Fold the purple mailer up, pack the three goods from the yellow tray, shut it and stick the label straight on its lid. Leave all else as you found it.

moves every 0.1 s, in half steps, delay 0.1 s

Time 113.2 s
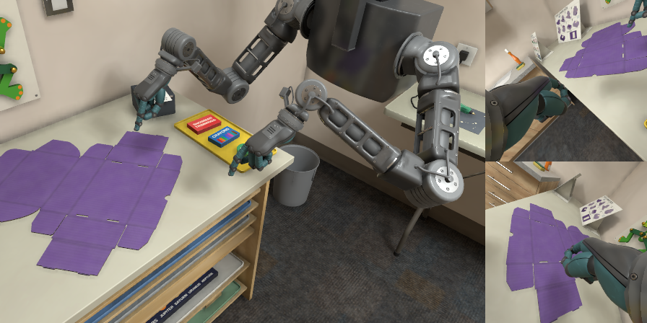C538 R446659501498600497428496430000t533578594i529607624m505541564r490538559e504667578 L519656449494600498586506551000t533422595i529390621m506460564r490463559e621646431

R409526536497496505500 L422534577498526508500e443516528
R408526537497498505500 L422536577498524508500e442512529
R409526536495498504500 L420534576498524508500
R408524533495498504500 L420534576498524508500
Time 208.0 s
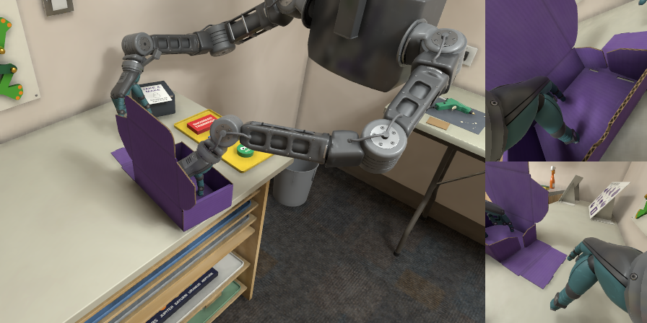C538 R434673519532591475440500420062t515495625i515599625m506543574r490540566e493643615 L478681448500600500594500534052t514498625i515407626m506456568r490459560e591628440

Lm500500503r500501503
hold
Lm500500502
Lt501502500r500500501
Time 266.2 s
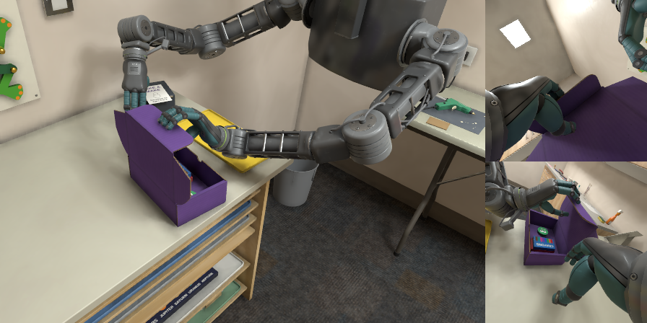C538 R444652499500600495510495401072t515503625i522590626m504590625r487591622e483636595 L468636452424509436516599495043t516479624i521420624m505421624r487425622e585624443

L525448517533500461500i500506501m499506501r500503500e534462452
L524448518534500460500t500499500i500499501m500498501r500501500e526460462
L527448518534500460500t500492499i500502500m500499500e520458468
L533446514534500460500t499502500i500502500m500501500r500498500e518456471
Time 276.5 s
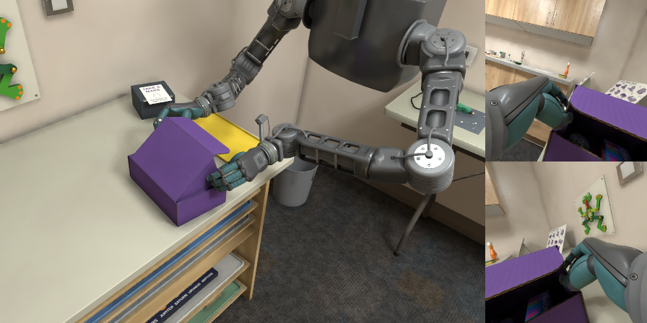C538 R463662483475549417408461505009t517539623i521569626m504558624r487558622e518665610 L497661444414549487508538592009t518461622i521431626m504443623r488442621e616631428

Lt500503500i500497500m500496500r500496500
Rt499503499 Lt500505501i500495500m500494501r500494500
Lt499512501i500495499m500491501r500490500
Rt500502499 Lt498511501m500492501r500491500
Lt498509501m500494501
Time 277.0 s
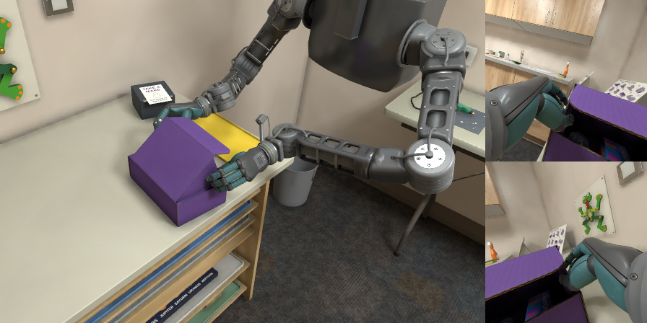C538 R464662483475549417408461505009t517540623i521569626m504559624r487558622e518665610 L497661444414549488509538592024t517469623i521426625m504435624r488434621e617631428

L502498501i500503500
Rt499503499i500493498m500499500r500499500 L515486511i500505501
Rt499504499 L530472519i500505500
Rt499505499 L549472503t499501500e537484484
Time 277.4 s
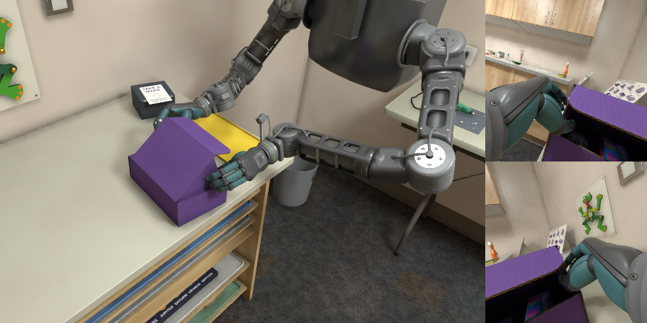C538 R464662483475549417408461504008t518540622i521568626m504558624r487557622e518665610 L499659445414549488509538592032t516475624i521427626m504430625r488430621e618630428

L558480478i500503499e556476479
L564486460i500501500e570474478
Rt499502499 L560480463499502497500t500507500i500493500m500493500r500493500e569470479
Rt499500500i500495499 L533450475495510484500t500515500i500485500m500485500r500487500e548450477
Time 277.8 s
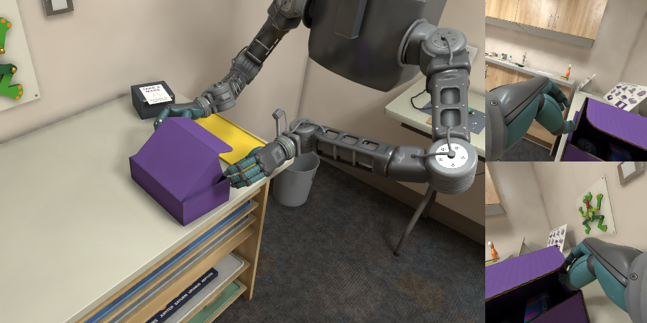C538 R464662483475549417408461504006t518541622i521567626m504558624r487557622e518664610 L511655441414549488509538592031t515476624i521431625m504430625r488429621e631625423

Rt499499500 L501416489491516467500i500487500r500487500e518428473
Ri500496499 L476400505489522459500e488420477
L469410519488524456500m500498500e469422482
L462442531488524456500e448434491
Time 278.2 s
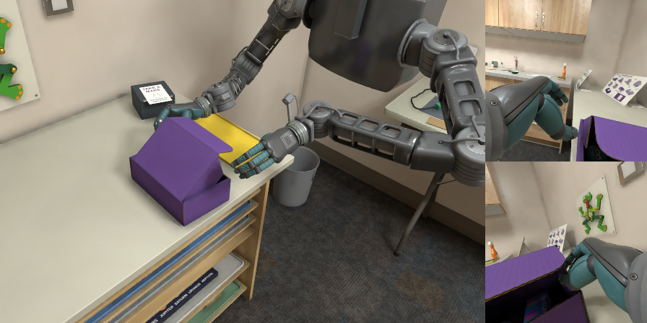C538 R464662483475549417408461504007t518540623i521566625m504558624r487557622e518664610 L511640440426567494528540587059t515490624i521416625m504416625r488416622e631610419

Rt499503499 L454474541488524456500e431448500
Rt500504499 L443496548490522457500e411458512
L434502555490522457500e399460521
Ri500496500 L432504558489522455500
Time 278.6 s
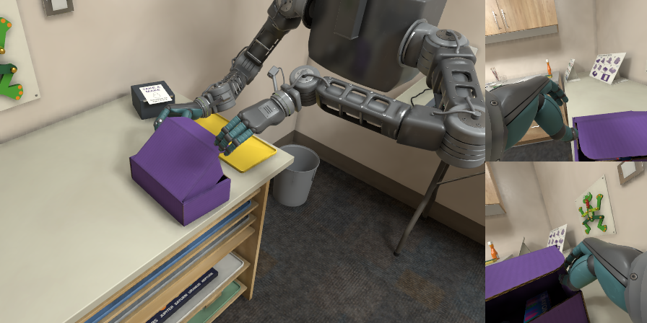C538 R464662483475549417408461504007t518541623i521567625m504558624r487557622e518665610 L502635449449586498553534578060t515491624i521416625m504416625r488415621e614600420

L432502560488524456500
Rt499502499 L432502560488524456500
Rt498499500e499498502 L434506559489522459500e399466556
Rt498498501m500501501 L447520548491518467500e420480551
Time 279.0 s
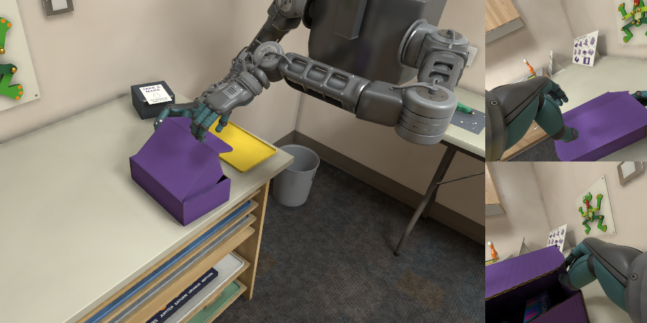C538 R464662483475549417408461504006t519541623i521567626m504558624r487557622e518665610 L490636459474596497572522566060t515491624i521416625m504416625r488415621e597595427

Rt498497501i500497499 L464538535495514476500e443500539
L483544518498508487500e469510522
Rt498498500 L494534506
R501500498 L501518498
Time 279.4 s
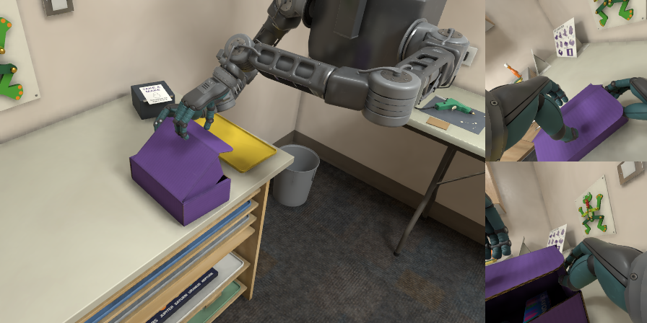C538 R464662483475549417408461504010t517537624i521566626m504559625r487557622e518664610 L483643467492600494581510558060t515491624i521416625m504416625r488415621e584594436

hold
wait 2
Rt499499500m500501500r500501500 Lt500500501
Rt499495501i500501500m500505500r500506500
Rt499490501i500503500m500510500r500511500 Lt500499501
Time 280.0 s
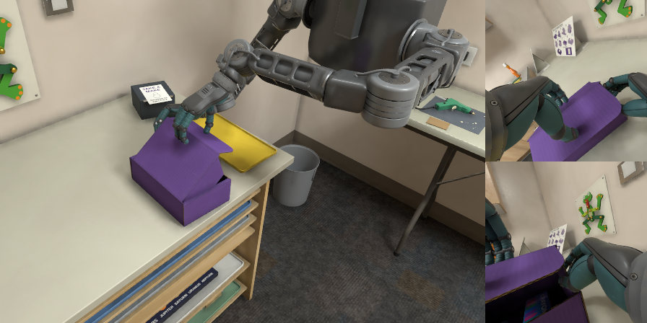C538 R464662483475549417408461504012t516535624i521565625m504559625r487557622e518664610 L483644467491599495581510558060t515491624i521416625m504416625r488415621e585594435

Rt499490500i500504500m500510500r500512500
Ri500504500
Ri500502500
hold
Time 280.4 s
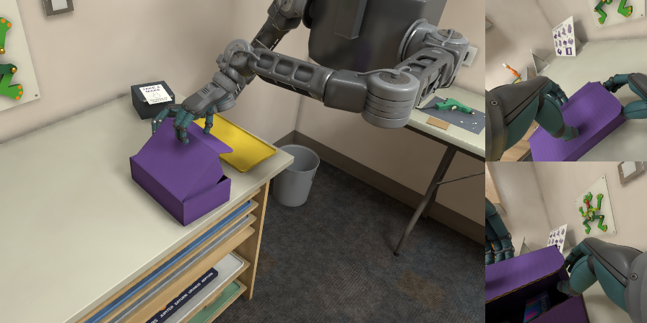C538 R464662483476549417408461504030t515525624i521570626m504570625r487570622e518664610 L483644467491599495581510558059t515490625i521416625m504416625r488415621e585594435

Lt500500499
R508492507
R521478519
R518472538e496484539
R496476555e487472555
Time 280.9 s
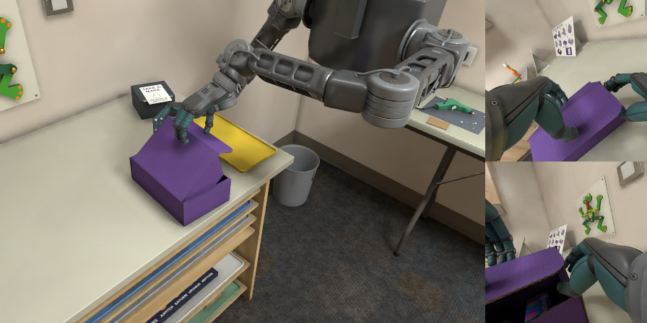C538 R466659486476549416408461504031t515524624i521570626m504570625r487571622e518663614 L483644467491599495581510558060t515490624i521416625m504416625r488415621e585594435

R475480564e486466566 Lt500501500
R469484567e487462568
R459492548510496499500t500504500i500495500m500495500r500494500e460448551
R441504515531492494500
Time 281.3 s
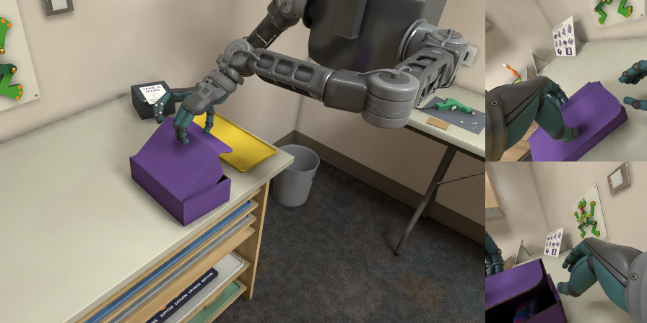C538 R462656499476550417408462504031t515524624i521570626m504570625r487570622e513655626 L483645467491599495581510558060t515491624i521416625m504416625r488415621e585594435

R422506488545488493500t500504500i500494500m500495500r500494500
R418510479551486492500t500503500i500494500m500495500r500494500
R428510477551482492500t500503500i500494500m500495500r500494500
R438506472547474490500t500503501i500494500m500495500r500494500 Lt501499500
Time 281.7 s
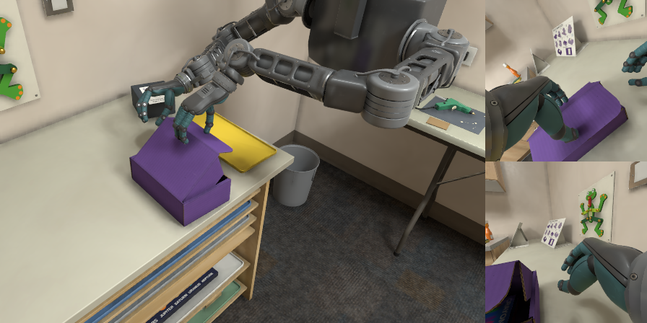C538 R447659497485574434407468484018t515529624i521562626m504563625r487562622e493640621 L483644467491599494581510558061t515492624i521416625m504416625r488415621e585594435

R440500464543468490500t500503501i500494500m500495500r500494500
R442496456540466490500t500504500i500494500m500495500r500494500 Lt500499500
R450496451538462494500t500506500i500494500m500495500r500494500 Lt500499501
R458496444532456495500t500506500i500495500m500495500
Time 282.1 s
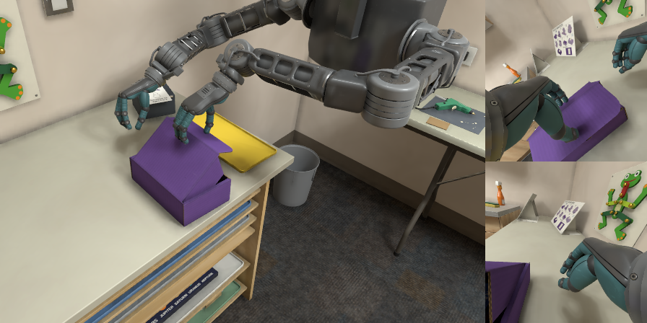C538 R435660491502591459412483456007t515533625i521555626m504557625r487554622e482631606 L483644467491599494581510558060t515491624i521416625m504416625r488415621e585594435

R462498437527452497500t500506500m500495500
R466498430524452498500t500506500m500496500 Lt500499500
R474500423521450500500t500505498i500497498m500498499
R486502419515448502500t501513495i499492497m500496498
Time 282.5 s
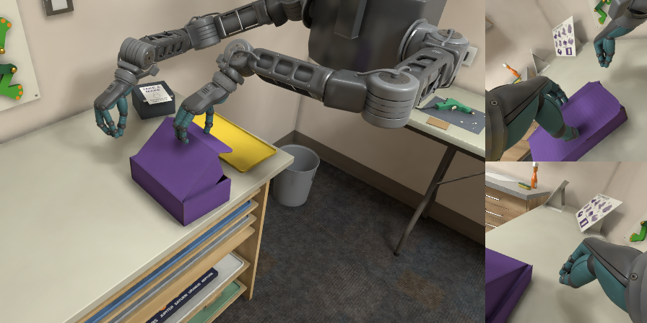C538 R428660478515597480431496428000t515540625i521552626m504551626r487551622e477625583 L483644467491599494581510558060t515491625i521416625m504416625r488415621e585594435

R499506417511448504500t503524489i499486493m501493496
R512510415509448505500t502519493i499488496m501495498
R528512417504448509500t502508497i499494497m500498499
R543518423495448513500t501500500i498498499m499500500
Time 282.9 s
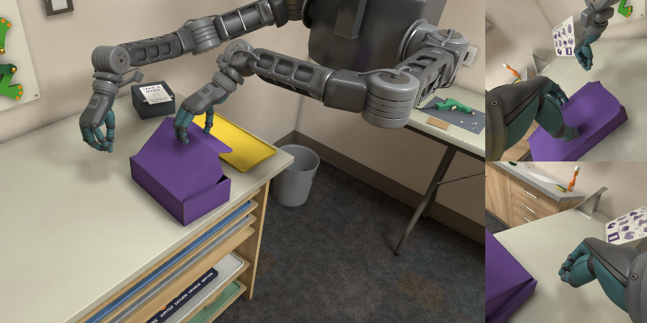C538 R428661463518598493458501409000t515545623i523550626m505549624r487551622e480620563 L483644467491599494581510558060t515491625i521416625m504416625r488415621e585594435

R554522434491450516500t500500499i499498499
R559526444488454516500 Lt500499499
R562528459490464513500
R562538484494482506500
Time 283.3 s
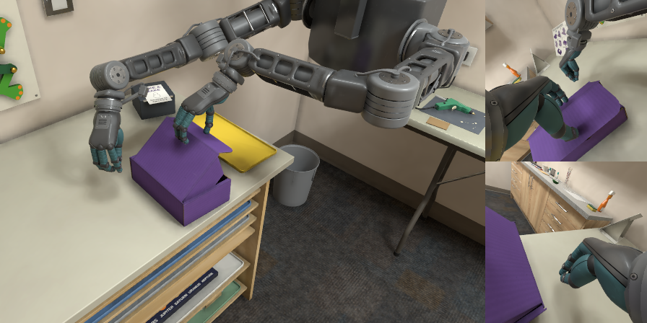C538 R440665448510599492496493400000t514542623i521551626m504549625r487551622e487618547 L483644467491599494581510558060t515490624i521416625m504416625r488415621e585594435

R549534503
R526520508500500500500
hold
hold
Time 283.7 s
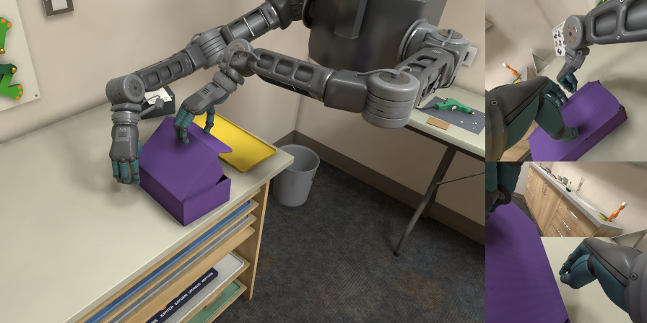C538 R448670447509599492501491400000t514542623i521551626m504549624r487551622e487625552 L483645467491599495581510558059t515490624i521416625m504416625r488415621e585594435

Lt500500501
hold
hold
R518500501500492500500e495500509 L508506502497494501500
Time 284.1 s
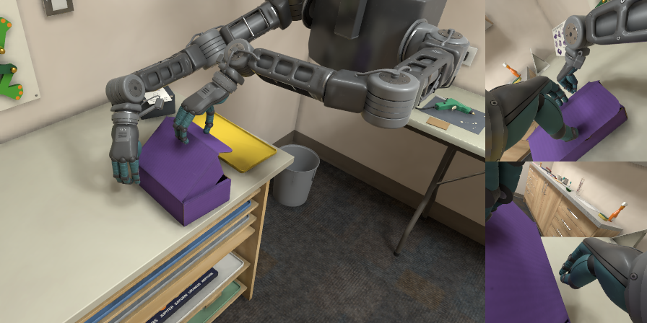C538 R448670447509599492501491400000t514542623i521551626m504549624r487551622e487625552 L483644467491599495581510558059t515490625i521416625m504416625r488415621e585594435

R533500503500486500500 L516510504495490504500t499500500
R528500504500488500500 L515516506489492515500
L508518502482498524500
L504522500478500527500t500501500
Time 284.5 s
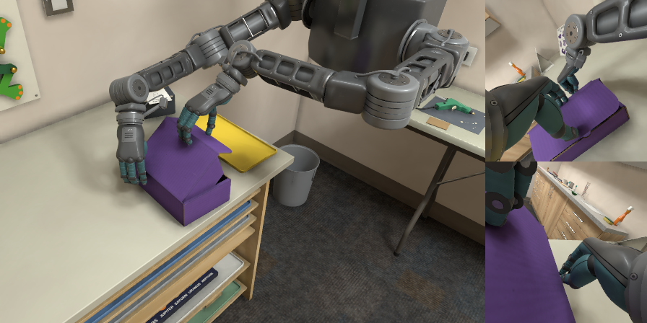C538 R453670448509599492508491401000t514542623i521551626m504549624r487551622e486626554 L484646468487599490578516561060t515490625i521415625m504416625r488415621e585595435

Rt501503500 L502522497478500527500
L495522493484500521500
L487522486489500515500
Rt501503499m501500500 L480520482499500502500e495504504
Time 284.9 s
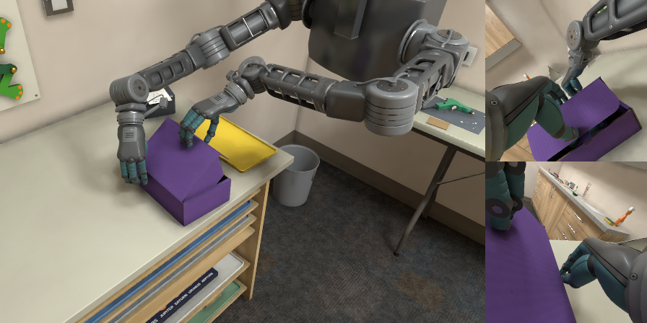C538 R453670448510599492508491401000t514542624i521551626m503550625r487551622e486625554 L484650466469592476572539557060t515491625i521416625m504416625r488415621e586599435

L480520479507500492500
L480520479509500489500
L486524485508500491500
L498528496502500497500
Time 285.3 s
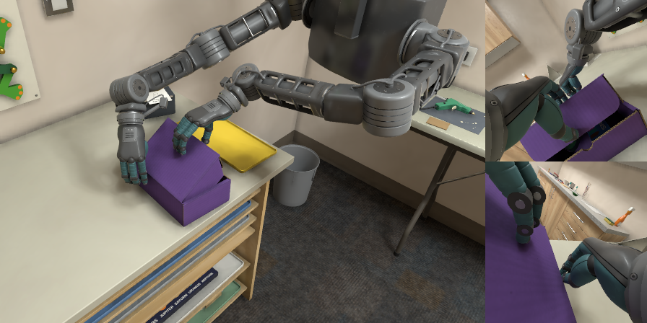C538 R453670448510599492508491401000t514542624i521551626m504550625r487551622e486625554 L480654463474594480574533558062t515492625i521416625m504416625r488415621e585600436

L506530506499500502500i500501500r500504500
L512530511500500500500t500493500i500504500m500502500r500506500
L512530511503500495500t500490500i500505500
L509522508
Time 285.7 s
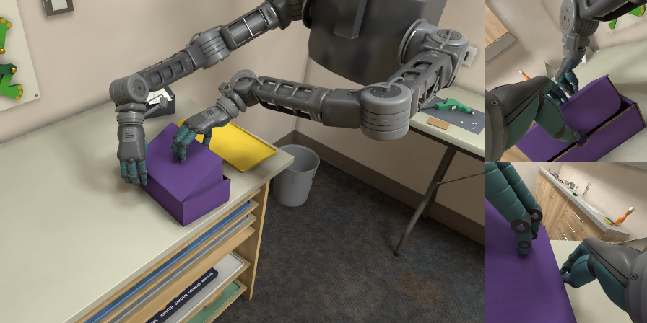C538 R453670448510599492508491401000t514542624i521551626m504550625r487551622e486625554 L481659464474595480574532559064t515493625i521415625m504414625r488419622e585603436

L504512505502500497500t500492500i500505500m500504500
Lt500494500m500505500
hold
hold
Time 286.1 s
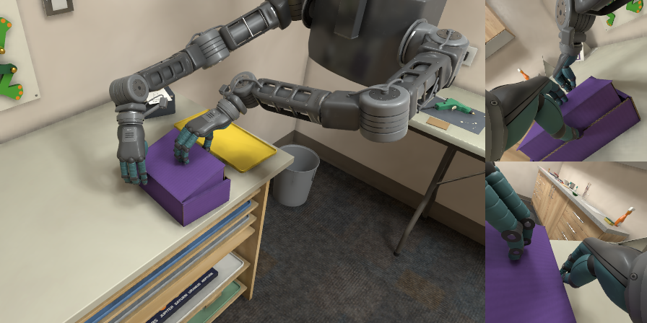C538 R453670448510599492508491401000t514542624i521551626m504550625r487551622e486625554 L481660464476595481575531559062t515492625i521416625m504414625r488420622e585603436

L508508507502504497500e505496496
L513512510506508494500e509494492
L513516510509506489500r500501500
L509518508512502484500t500495499m500504499
L505520507512502484500t500494499i500505500m500505499r500501500
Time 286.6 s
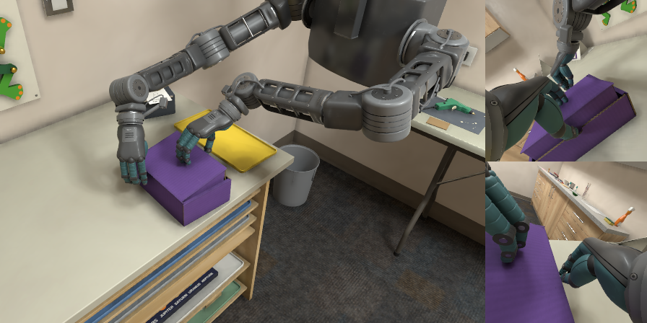C538 R453670448510599492508491401000t514542624i521551626m504550625r487551622e486625554 L483662465480597485578525558057t515488625i521417625m504414625r488421622e586603435

Rt500502499 L503522506511502485500i500505500m500506500
L502522504508500491500t500498500
L502522504506500494500t500499500
L502516504
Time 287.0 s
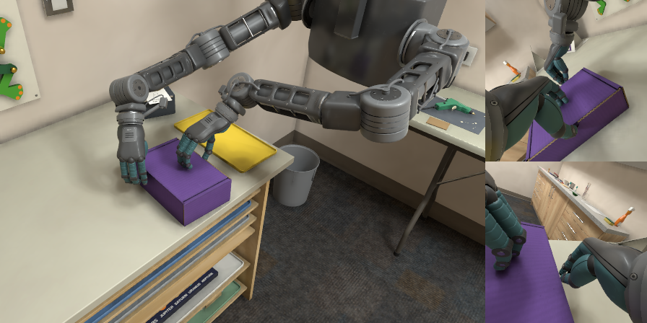C538 R453670448509599492508491401000t514542623i521551626m504550625r487551622e486625554 L483665466487599491579516559051t515485624i521421625m504417625r488422622e585604436

L505514503
L504502505t499500500
L504486505503500495500
L502472504t500503500i500495500m500499500r500494500e498482499
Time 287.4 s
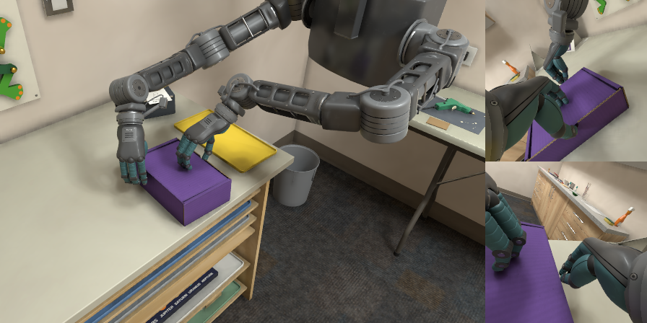C538 R453670448509599492508491401000t514542623i521551626m504550625r487551622e486625554 L483665466487599491580516558052t515486624i521421625m504417625r488422622e585604436

L500464500t500505500i500494500m500496500r500493500e499476497
L499476497
L500492500500500500500r500498500
Rt501503499
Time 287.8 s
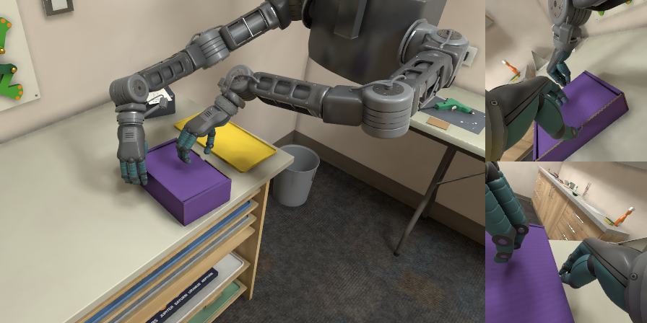C538 R453670448510599492508491401000t514542623i521551626m504550625r487551622e486625554 L484660466489599492580514559059t515490624i521416625m504416625r488415622e585600435

hold
L500500500
hold
R496496502 L501496498t500493500i500506500m500506500r500506500
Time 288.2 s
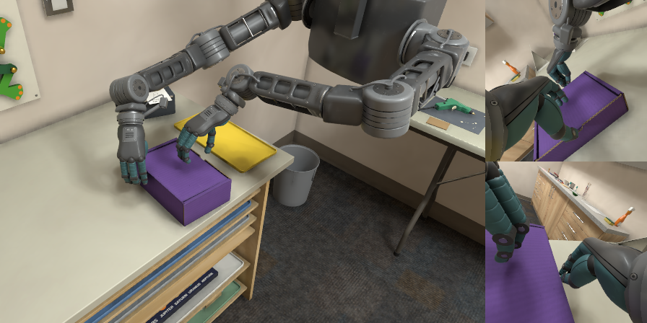C538 R453670448510599492508491401000t515542623i521551626m504550625r487551622e486625554 L484660466489599492580514559060t515491624i521416625m504416625r488415622e585600435

R478466515t500498500i500502500m499504500r500504500 L502480492500504500500t500487500i500512500m500512500r500512500
R458434529499502502500t500489501i501511501m500509501r500511500 L503464486500508500500t500487500i500512500m500512500r500512500
R458428545494510503500t500484501i500512500m500519502r500516500 L504468481501516498500t500489500i500512500m500512500r500512500
R475450557487520506500i499516500m500513500r500510499 L504486481501524498500t500491500i500511500m500512500r500512500
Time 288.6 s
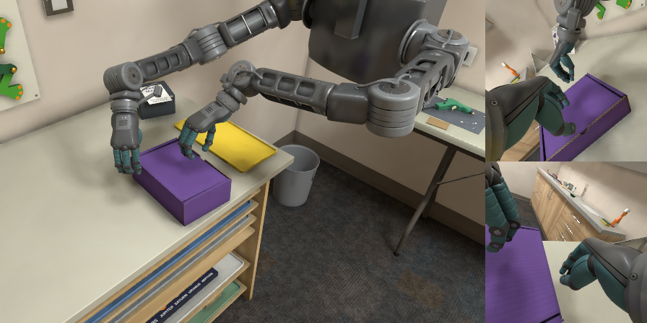C538 R447662451509599491507491401006t515536624i522557626m504556625r487558622e484623555 L484655464488599493582514555036t515478624i521428625m504428625r488427622e587599434

R494478559481532510500i499509499m500509499r500508500 L508496477499528497500t500491500i500511500m500512500r500512500
R508492551474540513500r500504500 L509498475500528496500t500490500i500505500m500505500r500506500
R515500547472544514500 L507496472502528497500t500497500i500505500m500504500r500504500e532488479
R517502551472544514500 L505496471501528498500t500497500
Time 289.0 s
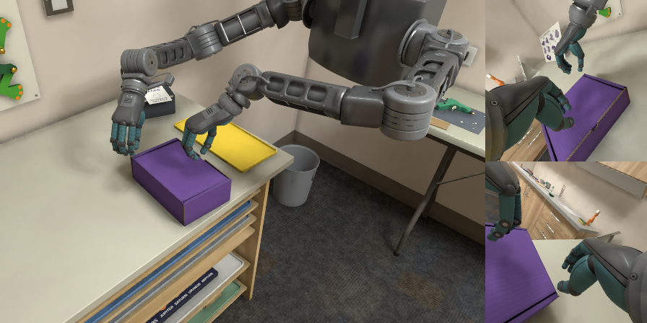C538 R446657463495596474482473405028t515526624i521569625m504569625r487569622e480632583 L486654459490599496593511536013t515467624i521440625m504439625r488440622e594597429

R522502558472542514500 L508496470501528498500t500497499i500503499m500502499
R524502564472542514500 L509498473500528496500t501487496i500507497m501504498
R523504566471542515500 L508496470500526496500t500497499i500502499m500501499
R521504565471544515500 L507496472499526497500t501493498i500504499m500503500
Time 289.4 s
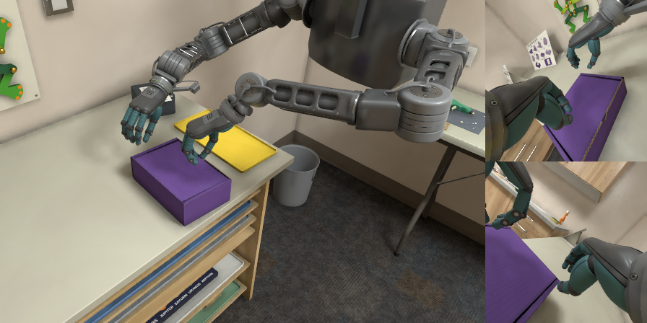C538 R450657475475588459459452422028t515526624i521569625m504569625r487569622e488642602 L487653453491600498598509517000t515459622i521446623m504443624r488441622e600595426

R518504565473544515500 L507496472501528498500t501489496i500506498m500504499
R515504563476546514500 L508496470501528498500t502487495i500507498
R511504554485550514500 L507496472501528498500t499508503i500495502m500497501
R508506543493554512500 L507496472502528497500
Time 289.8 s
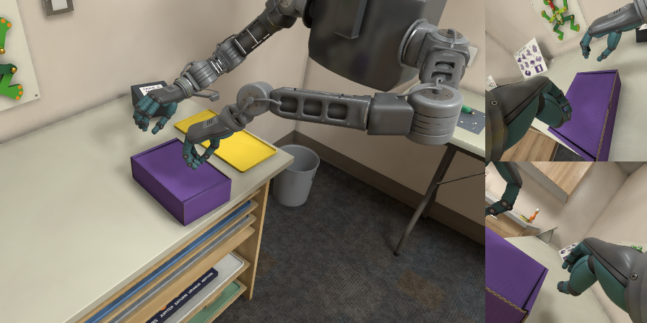C538 R452656488453577457444436447028t515526624i521569625m504569625r487569622e506658609 L489652448492600500600508498000t515456622i521446624m504446624r488441622e604595424

R507504536497556510500 L507496472500528496500
R508504534498558508500e567548446 L507496472499526497500
R509504537498556508500 L504498484500518500500e501500498
R507504541500556509500e550528448 Le500496500
